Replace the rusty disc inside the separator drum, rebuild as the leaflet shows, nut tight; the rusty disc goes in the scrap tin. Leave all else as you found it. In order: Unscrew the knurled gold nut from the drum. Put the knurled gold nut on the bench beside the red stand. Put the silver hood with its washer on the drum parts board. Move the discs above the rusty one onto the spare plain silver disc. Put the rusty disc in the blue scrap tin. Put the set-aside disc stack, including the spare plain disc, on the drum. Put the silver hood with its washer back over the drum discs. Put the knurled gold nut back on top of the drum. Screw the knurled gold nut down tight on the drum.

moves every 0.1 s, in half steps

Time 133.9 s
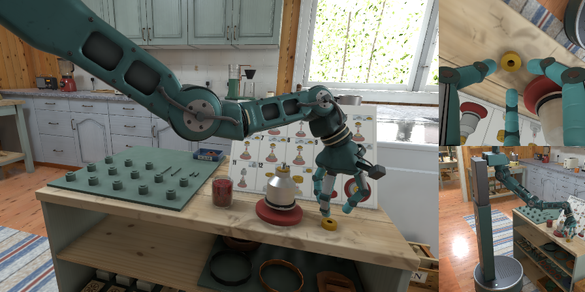C516 R565574371500600500403500523046t500468652i527516652m473516652e483518354

R496542499
R495540497
R493530497
R492522500500502500500
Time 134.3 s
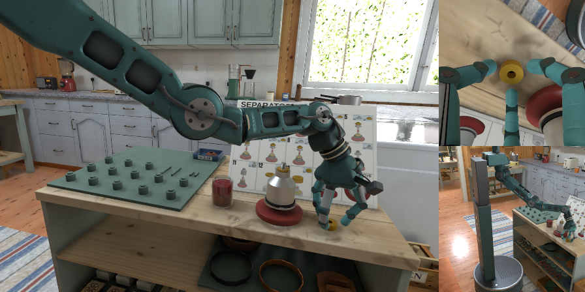C516 R565582370500600500403500523046t500468652i527516652m473516652e483517354

R492516500
hold
hold
R491498498
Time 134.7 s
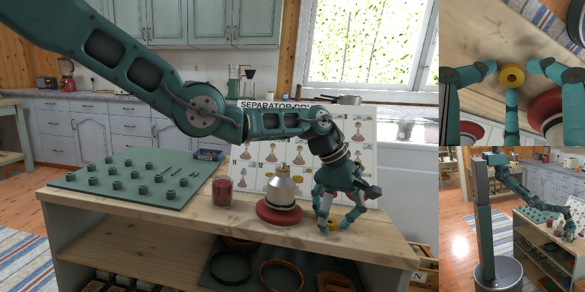C516 R565584371499600500403499524046t500468652i527516652m473516652e484516354

R491500498
hold
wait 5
R493498497
hold
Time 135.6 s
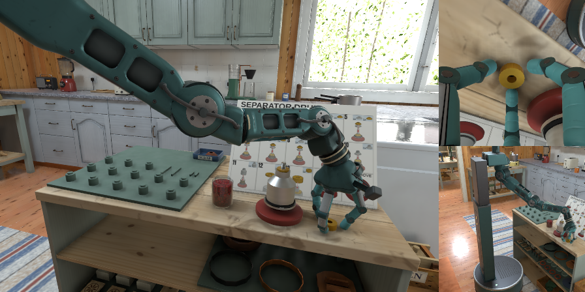C516 R565584370499600500403499524046t500469652i527516652m473516652e484516354

hold
hold
Rt500505500i496497500m504498500
Rt500511500i491495500m509495500
Rt500503499i496497499m504498499
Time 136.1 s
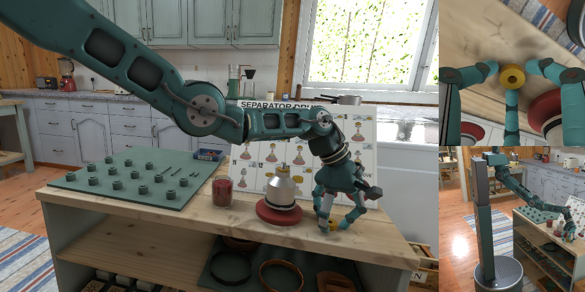C516 R566584370499600500403499524042t500471652i526515652m474515652e484516354

Rt500512495i484491493m516491493
Rt500522489i472484483m528484483
Rt500529485i466480476m534480477
R492496500t500526486m532482478
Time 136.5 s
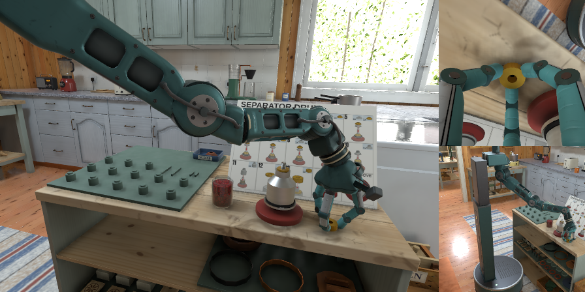C516 R566584370499600500403499524025t500479650i519511650m482510650e484516354

hold
hold
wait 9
R491494498
R491486498e516470497
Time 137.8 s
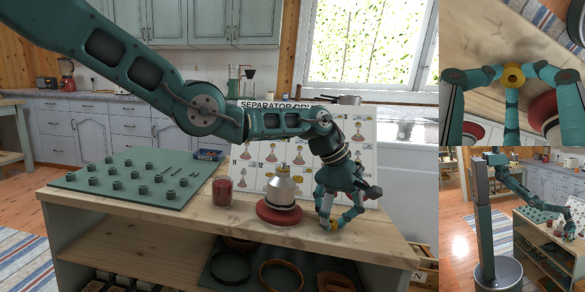C516 R566584370499600500403499524025t500479650i519511650m482510650e484516354

R491474498m531483479e516456497
R491460498m531483479e516444497
R489450498m531484478e514442497
R490446500m532484478e514440497
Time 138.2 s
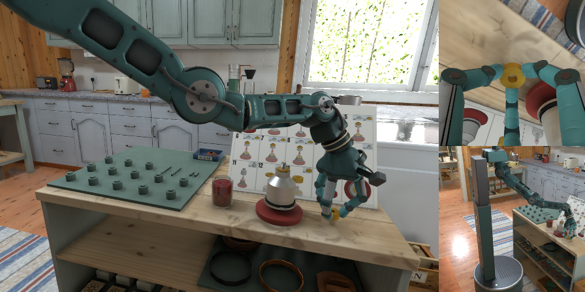C516 R566575370500600500403500524025t500479650i519511651m482510650e484510354

R492450500m532484478e516438497
R491456498m532484478e516438497
R491458498m532484478e516438497
R492458500m532484478e518436496
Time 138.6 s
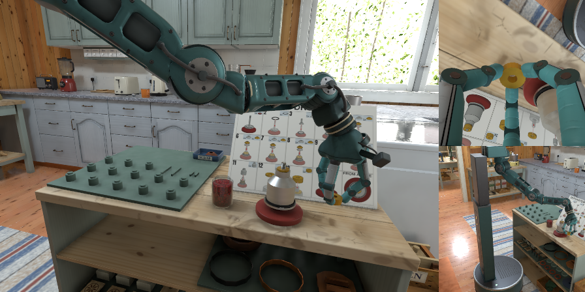C516 R565566370499600500403499524025t500479650i519511651m482510650e484502354

R492460500m532484478e518436498
R492458500m532484478e518436496
R491458498m532484478e518436496
R491456498m532484478e518434496
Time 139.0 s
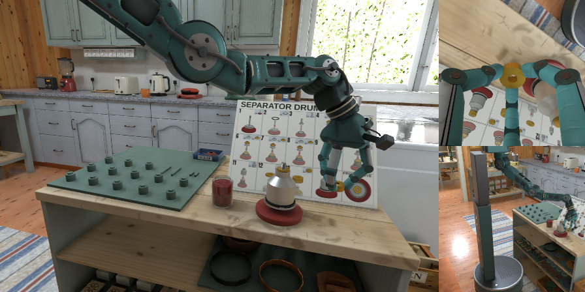C516 R565558370499600500403499524025t500479650i519511651m482510650e483494354

R491456498m532484478e518432496
R492454500m532484478e518432498
R492454500m532484478e518434498
R492456500m532484478e518434496
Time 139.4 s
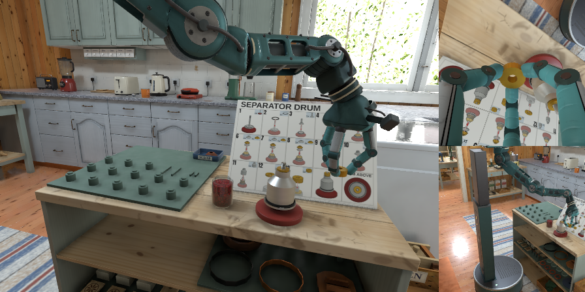C516 R565549370499600500403499524025t500479650i519511651m482510650e483485354

R491458498m532485478e518434496
R491458498m532485478e520432496
R491464498m532485478e522430497
R492476500m532485478e522436497
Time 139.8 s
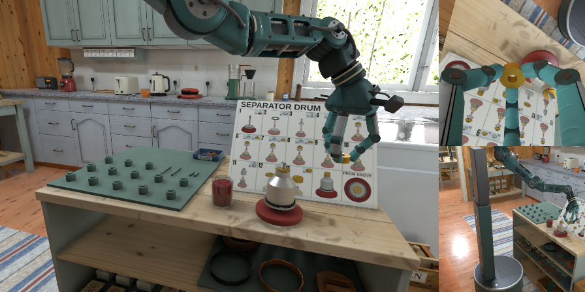C516 R566542370499600500403499524025t500479650i519511651m482510650e483477354

Rm532485478
Rm532485478
Rm532485478
Rm532485478
Rm532485478
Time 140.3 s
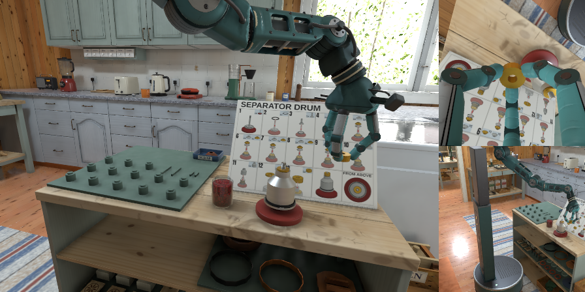C516 R566542370499600500403499524025t500479650i519511651m482510650e484474354

R487496499500498498500m533485478
R482500504500494498500t501525487m533485478
R470504513500486500500m533485478
R452506523500474500500m533485478
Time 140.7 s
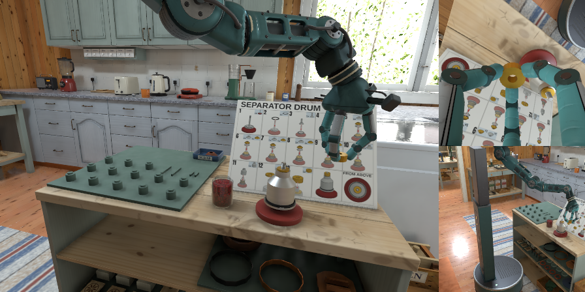C516 R564542372500600500402500519025t500479650i519511651m482510650e481478354

R433512531500464500500m533486478
R421516540500456500500m533486478
R416516545500452500500m533486478
R421518542500452500500m533486478
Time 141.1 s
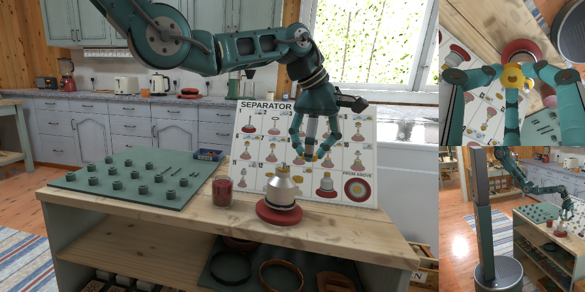C516 R549545379500600500401500490025t500479651i519511651m482510650e468491352

R434514535500460500500t501525486i466481476m533486478
R454510524500474500500t501525486i466481476m533486478
R471506517500484502500t501525486i466481476m533486478
R486504509i466481476m533486478
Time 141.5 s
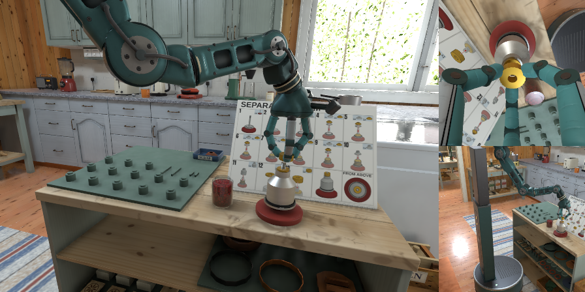C516 R539547384500600500405500469025t500479651i519511651m482510650e460496351

Rm533486478
Ri466481475m533486478
Ri466481475m533486478
Ri466481475m533486478
Ri466481475m533486478
R496502501i466481475m533486478
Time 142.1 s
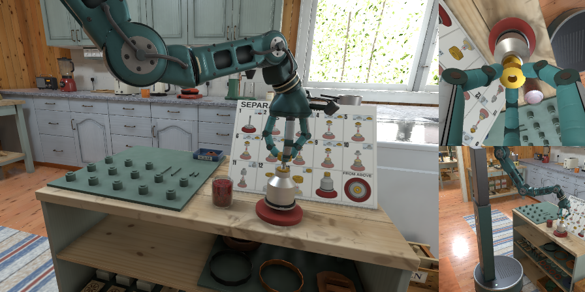C516 R539547385500600500405500468025t500479651i519511651m482510650e460496351

R496506501i466481475m533486478
R497512503500498500500i466481475m533486478
R497516503t501524487i466481475m533486478
R496516501t501524487i466481475m533487479
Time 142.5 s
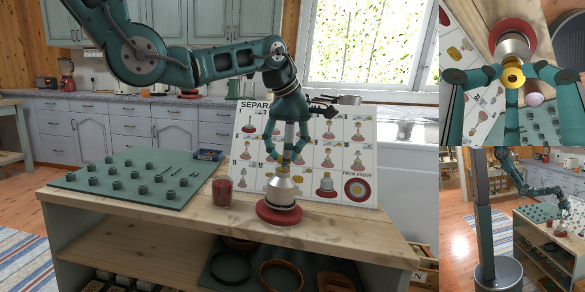C516 R539549385500600500405500468025t500479651i519511651m482510650e460496351

R496514501t501524487i466481475m533487479
R496512501t501524487i466481475m533487479
Rt501524487i466481475m533487479
Rt501524487i466481475m533487478
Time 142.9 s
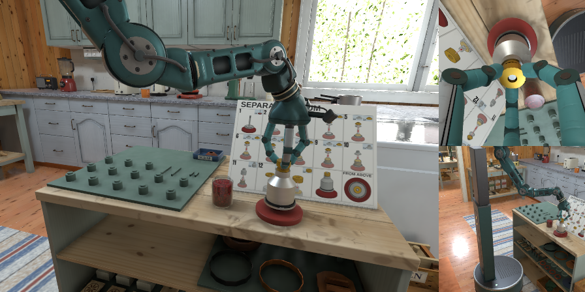C516 R539551385500600500405500468025t500479651i519511651m482510650e460496351

Rt501524487i466481475m533487478
Rt501524487i465481475m533487478
Rt501524487i465481475m533487478
Rt501524487i465481475m533487478
R496502501500510500500t501524487i465481475m533487478
R496502501500540500500t501524487i466481475m533487478
R498502500500570500500t501524487i465481475m533487478
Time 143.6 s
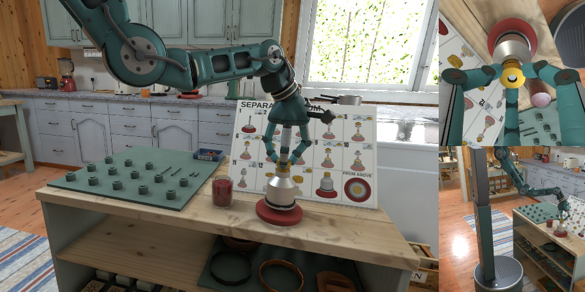C516 R539551385500600500401500485025t500479651i519511651m482510650e460496352

R498502500500586500500t501524487i465481474m533487478
R498502500498588500500t501524487i466481475m533487478
R498502500498588500500t501524487i466481475m533487478
R496502501500588500500t501524487i466481475m533487478
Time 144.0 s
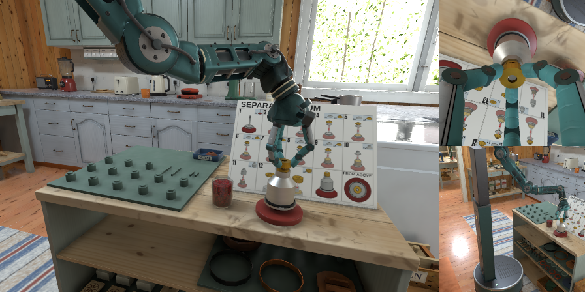C516 R539551385500600500411500546025t500479651i519511651m482510650e463492358

R496502501500586500500t501524487i466481475m533487478
R496500499500580500500t501524487i465481475m533487478
R494500499498560500500t501524487i466481475m533487478
R494500499498540500500t501524487i466481475m533487478
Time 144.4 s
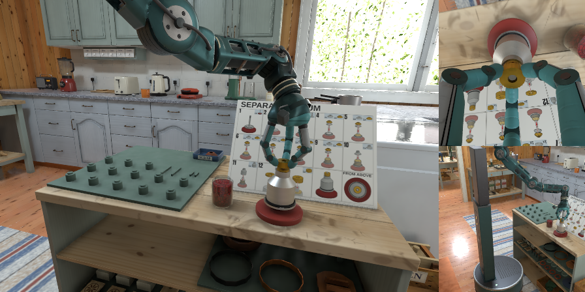C516 R539551385500600499444501583025t500479651i519511651m482510650e471483365

R494500499500528500500t501524487i465481474m533487478
R493500497502526500500t501524487i466481475m533487478
R493498497500526502500t501524487i466481475m533487478
R491498498498528502500t501524487i466481475m533487478
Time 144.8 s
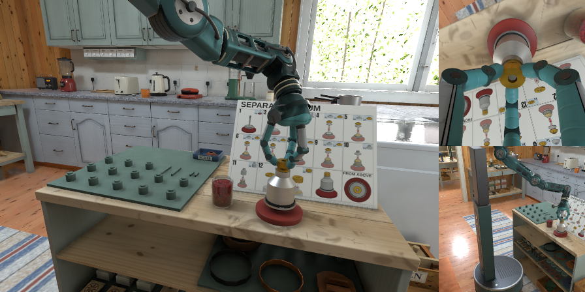C516 R539551385500600500459500591025t500479651i519511651m482510650e475476368

R489498496498518502500t501524487m533487478
R548450533512510479500t501524487i466482476m533488479e553404519
R529466522509500486500t501524487i466482475m533488478e549408516
R470506486497498507500t500526486i467481477m531482478e532438505
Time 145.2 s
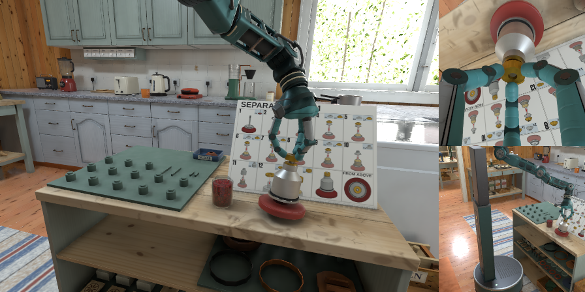C516 R543549388504600502467500594020t500483649i520511651m487507649e483459373

hold
Rt500520489m524486482
hold
hold
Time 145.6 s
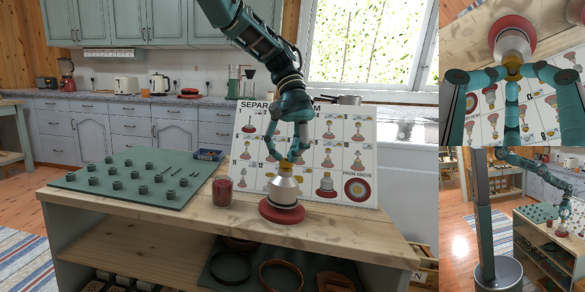C516 R542549387501600501467500594018t500484649i518511651m488507648e485455374

Rt500520488
Rt500513493i475486485m517490488
R406558443484498528500t500498500i493496496m501500499e465602462
R431546458489498517500t500486503i507504501m486508503e458620458
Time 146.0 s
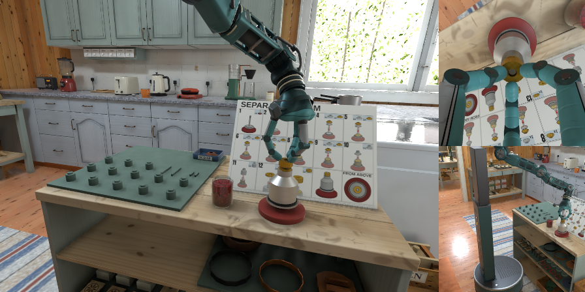C516 R541549386499600499467501594019t500483649i517510650m485509648e484458373

R484494493502500500500t500489504i504502502m490506505
Rt500490505i507504504m494504505
R494494499502498498500t500498503i501501502m495503506
Rt500502500m501500501
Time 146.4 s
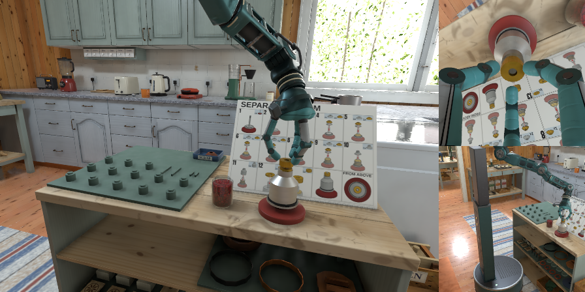C516 R541548386501600501467499594037t500473653i522513653m476514653e485454374

hold
R474506485t500496499i505503500m497502499
Rt500488500i510506500m491505499
Rt500489500
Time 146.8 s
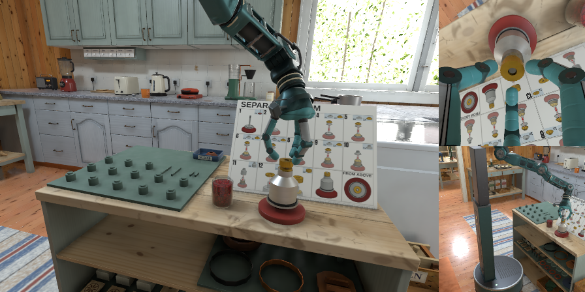C516 R541548387501600501466500594047t500467653i527516653m473516653e485454374

hold
hold
hold
hold
hold
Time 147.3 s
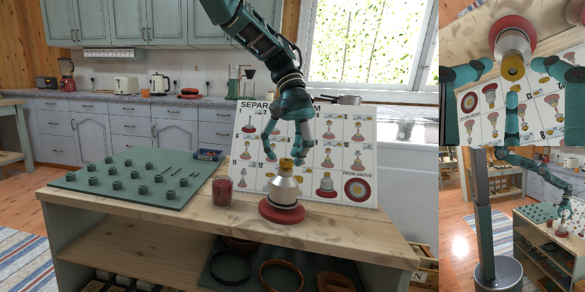C516 R541548387501600501466500594056t500463652i531518653m468518652e485454374

hold
hold
hold
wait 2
R485500495500498502500
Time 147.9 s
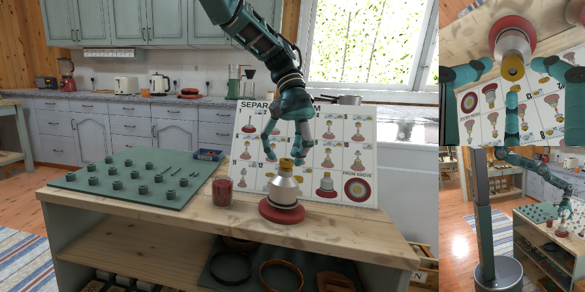C516 R541548387501600501466500594056t500463652i532518653m468518652e485454374

R485498499501492504500
R493492506503486503500
R498488511505482503500
R439534474496476528500e476586464
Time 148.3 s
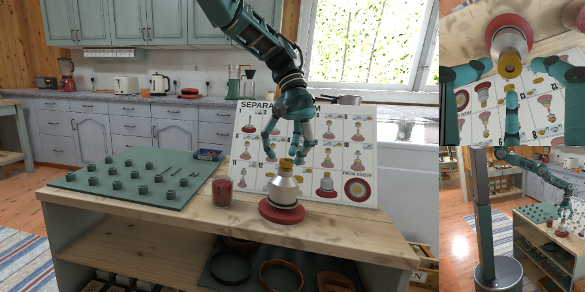C516 R541548388496600502456497590056t500463652i532518653m468518652e485455374

R472512494503472514500
R522464526517468492500
R543436538519466484500
R509466512509462496500
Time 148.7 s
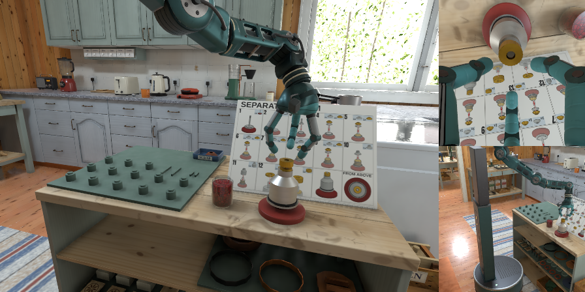C516 R543545391494600507437491577056t500463652i532518653m468518652e477473368

R497476503504458499500
R496472499502458498500
R493472495502458498500
R492470491499460496500
